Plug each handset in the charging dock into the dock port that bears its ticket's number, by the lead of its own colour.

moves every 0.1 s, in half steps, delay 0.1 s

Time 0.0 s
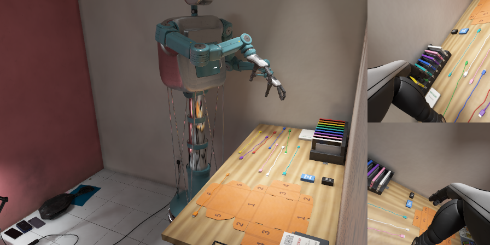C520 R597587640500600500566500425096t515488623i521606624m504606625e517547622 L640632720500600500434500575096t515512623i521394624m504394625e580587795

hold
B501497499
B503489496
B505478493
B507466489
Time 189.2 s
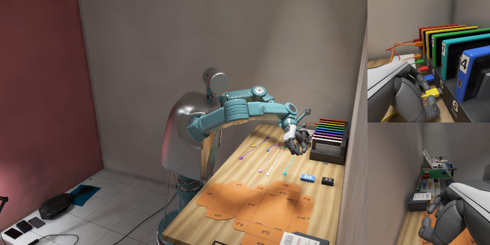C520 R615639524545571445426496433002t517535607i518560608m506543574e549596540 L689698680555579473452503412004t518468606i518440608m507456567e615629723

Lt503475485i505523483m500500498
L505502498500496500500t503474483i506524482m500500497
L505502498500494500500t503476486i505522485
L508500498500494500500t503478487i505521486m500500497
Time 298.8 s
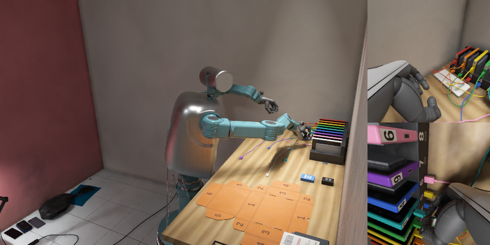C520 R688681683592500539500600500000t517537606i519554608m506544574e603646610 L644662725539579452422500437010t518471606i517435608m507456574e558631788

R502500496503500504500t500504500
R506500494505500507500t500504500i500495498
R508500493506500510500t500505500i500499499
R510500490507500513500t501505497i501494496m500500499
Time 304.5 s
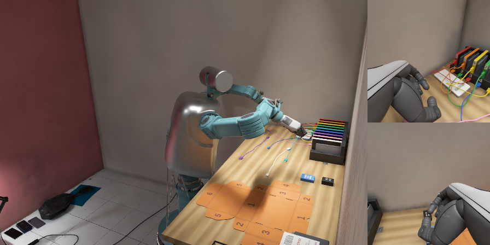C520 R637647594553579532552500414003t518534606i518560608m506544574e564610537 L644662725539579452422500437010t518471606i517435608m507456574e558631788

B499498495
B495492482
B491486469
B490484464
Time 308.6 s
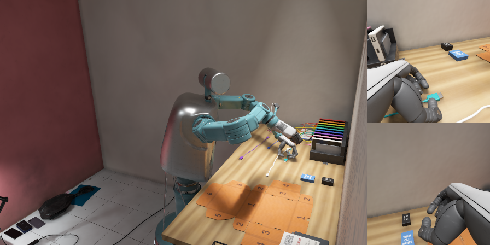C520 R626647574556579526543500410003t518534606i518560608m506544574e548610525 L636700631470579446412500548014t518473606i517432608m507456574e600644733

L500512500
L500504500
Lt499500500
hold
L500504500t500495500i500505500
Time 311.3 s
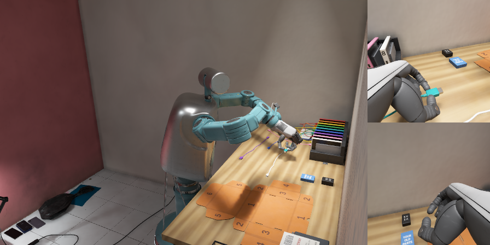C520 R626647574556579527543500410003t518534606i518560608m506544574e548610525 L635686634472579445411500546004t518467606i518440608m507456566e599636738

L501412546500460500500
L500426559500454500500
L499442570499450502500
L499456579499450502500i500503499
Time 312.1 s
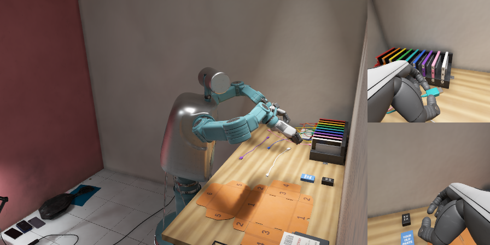C520 R626647574556579527543500410003t518534606i518560608m506544574e548610525 L637660662511578439401501484004t519467606i518440607m507456567e586625758

L503506597502454501500e464498538
L509512591502452501500
L519524571501448503500
L534536547501444503500
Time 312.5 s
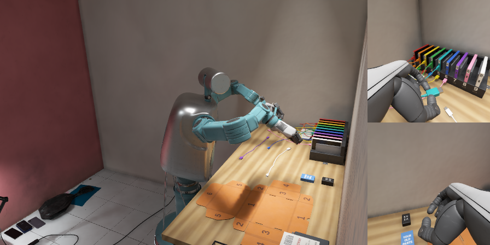C520 R625647575556579527543500410003t518534606i518560608m506544574e548610525 L639661685533578447415500447004t519467606i518440607m507456565e579625766

L547548514500448500500
L559560479500454500500
L566568449502462501500
L570570428502470501500
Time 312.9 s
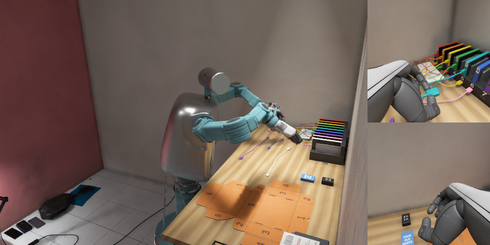C520 R625647575556579526543500410003t518534606i518560608m506544574e548610525 L648670687548578460437499423004t519467606i518440607m507456565e588628756

L569570421501480498500
L567570425501488498500
L561566433500494500500
L552558444
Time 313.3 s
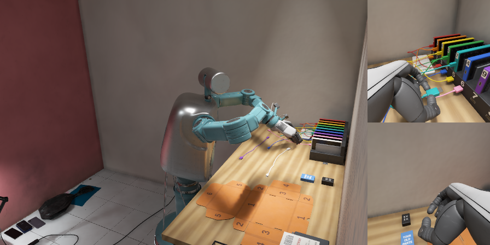C520 R626647574556579526543500410003t518534606i518560608m506544574e548610525 L665686671554579470451500413004t519467606i518440607m507456565e602638727

L545550458
L537542470
L526532477
L516522486
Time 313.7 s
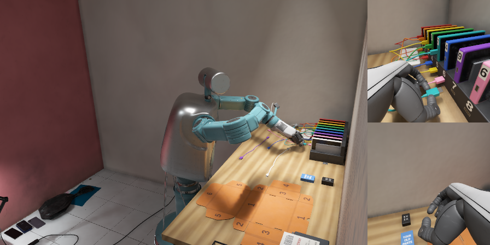C520 R626647574556579526543500410003t518534606i518560608m506544574e548610525 L673695664554579470452500412004t519467606i518440607m507456565e603643718

L510512494t500498500i500504499
Lt500499500i500503499m500500501
Lm500500502
hold
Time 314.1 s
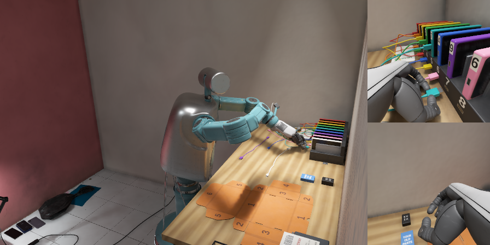C520 R626647574556579526543500410003t518534606i518560608m506544574e548610525 L675699662554579470451500413004t519468607i518440608m507456565e603645715

Lm500500502
L504500497503500499500
L509500496504502500500
L510500494
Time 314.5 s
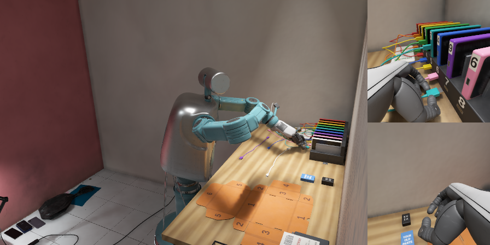C520 R626647574556579526543500410003t518534606i518560608m506544574e548610525 L676699662554579471451501413005t519468607i518440608m507456567e603645715

L509500496
L505500498501500498500
L504500497
L504500497
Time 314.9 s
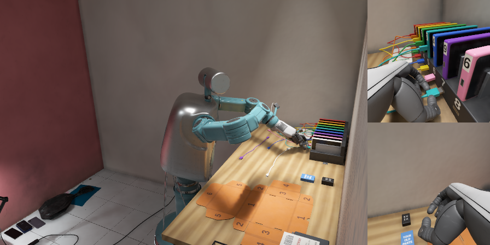C520 R626647574556579526543500410003t518534606i518560608m506544574e548610525 L677699661554579471450502413005t519468607i518440608m507456567e603645713

L504500497
L504500497
hold
hold
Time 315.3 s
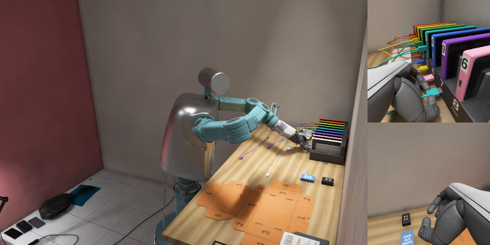C520 R625647575556579526543500410003t518534606i518560608m506544574e548610525 L678698660554579471450502413004t518468607i518440608m507456567e603645712

hold
Lt500494497i501506497m500500501
Lt501486493i502513493
Lt502478487i504519487m500500499
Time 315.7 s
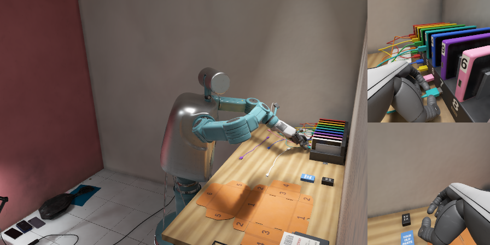C520 R625647575556579526543500410003t518534606i518560608m506544574e548610525 L678698660554579471450502413004t518467606i518440608m507456568e603645712

L501500498500498500500t502481490i504518489m500500497
L504500497t502485492i503514491
L505500498500496500500t502483491i503516490m500500497
L508500498500496500500t502481489i503518488m500499497
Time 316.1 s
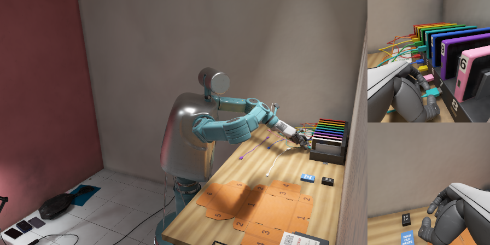C520 R625647575556579526543500410003t518534606i518560608m506544574e548610525 L678698660555579472452502412003t518467606i520440608m507456565e603645711

L509500496500496500500t503479487i503520486
L509500496500496500500t503476485i503522484
L509502496t504474483i504524482
L511502497500498500500t505474483
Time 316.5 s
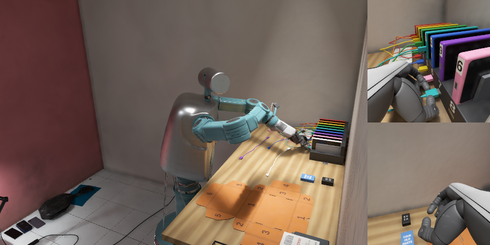C520 R625647575556579526543500410003t518534606i518560608m506544574e548610525 L679698660555579474454502411004t517467606i518440608m507455563e603645709

L513502498
L514502496
L514502496
hold
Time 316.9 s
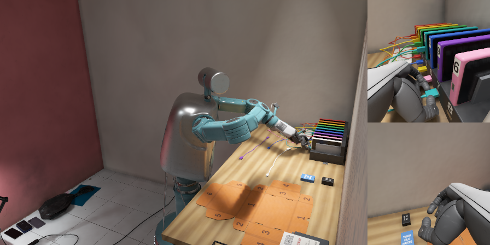C520 R625647575556579526543500410003t518534606i518560608m506544574e548610525 L680698660556579474455503411004t517467607i518440608m507455563e603645708

L511502497
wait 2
L511502497
L513504498499498502500
L514504496
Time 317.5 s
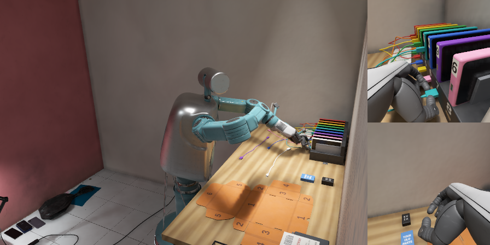C520 R625647575556579526543500410003t518534606i518560608m506544574e548610525 L680698659555579474455503411004t517467607i518440608m507455563e603645707

hold
L514504496
hold
L510502498498500499500
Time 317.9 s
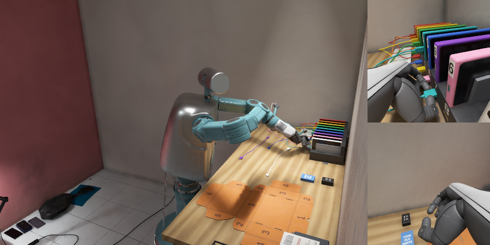C520 R625647575556579526543500410003t518534606i518560608m506544574e548610525 L681698659555579475456502410004t516467607i518440608m507455563e603645706

hold
hold
L505502498500508500500
L502502501500514500500t504479487i504519487
L500500500t501492496i501507496
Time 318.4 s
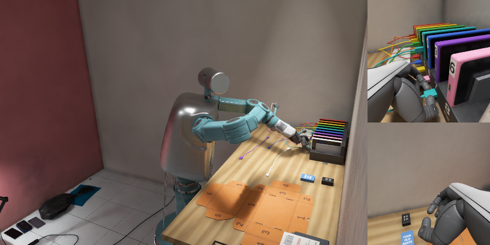C520 R625647574556579526543500410003t518534606i518560608m506544574e548610525 L681698659555579473453503412004t516467607i518440608m507455563e603645707

Lt499501500i500499500
Lt499502500
Lt499503500i500498500
L502502501t500503501i500497500
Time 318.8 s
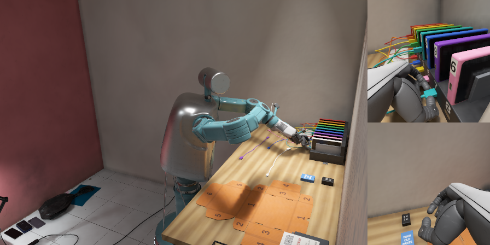C520 R625647574556579526543500410003t518534606i518560608m506544574e548610525 L680698659554579471451502413006t516468607i518439608m507455563e603645709

Lt500503500i500496500
Lt500501500
Li499496500
hold
L500500504t500502500i499494501m500500501
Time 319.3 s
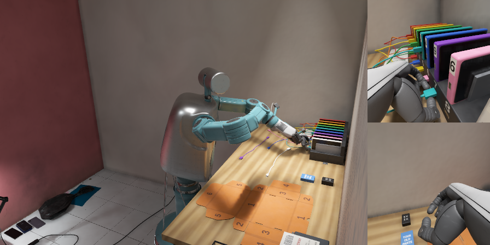C520 R625647574556579526543500410003t518534606i518560608m506544574e548610525 L680698658554579471450502413009t516470607i518437607m507455563e603645709

L491486509t501503500i499492501m500501505
L478470516i499492501m500501506
L462458516i499496501m500500506
L451454515500494500500i500501500m499500506
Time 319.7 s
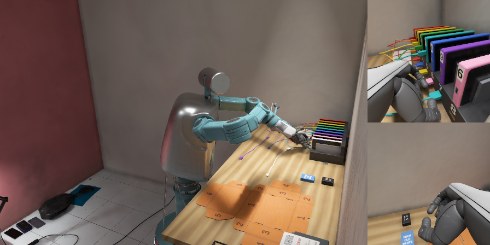C520 R626647575556579527543500410003t518534606i518560608m506544574e548610525 L677694661554579471451502413015t517473607i517429608m507456568e603643712

L446466508499476502500i500503500m499500505
L445480500499458502500m500501504
L446492494499446502500e501492435
L449498493500440500500e498480418
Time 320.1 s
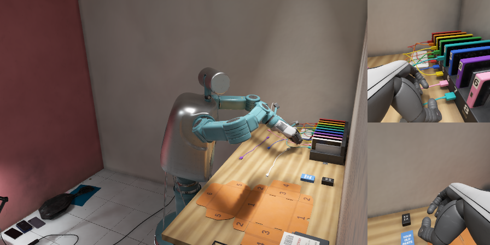C520 R626647574556579527543500410003t518534606i518560608m506544574e548610525 L666688662559579482469501405014t517474607i517432608m506456573e603639713

L450498492500436500500e493476410
L450500492500436500500e489494415
L452502493500438500500e484500424
L451504494500442500500e482488427
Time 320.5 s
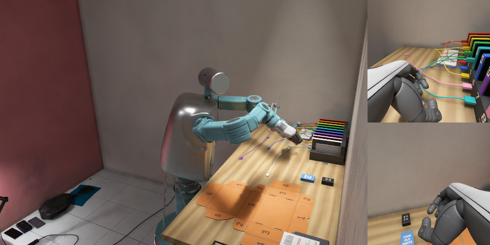C520 R626647574556579526543500410003t518534606i518560608m506544574e548610525 L656687662561579509514501401014t517473607i517432608m507457574e602636697

L455502494500450500500e480476435
L458506494498458499500e482480449
L460516495498472499500e489494469
L465526497499486502500e497506489
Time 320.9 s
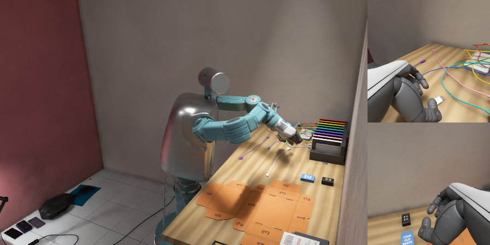C520 R625647574556579526543500410003t518534606i518560608m506544574e548610525 L646689661555578529547499412014t517473607i517432608m507457574e599633683

L478520499501494503500e497508496
hold
hold
hold
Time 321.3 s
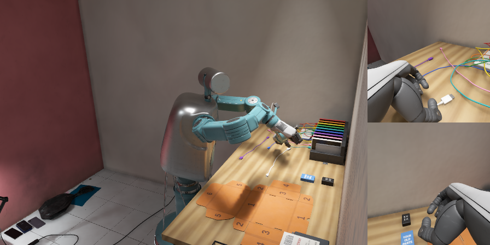C520 R625647574556579526543500410003t518534606i518560608m506544574e548610525 L642692661553579532551500414014t517473607i517432608m507457574e598634682

hold
hold
L519520510498496499500e501524498
L536540517498490499500e494552490
L537548520500490500500e488560480
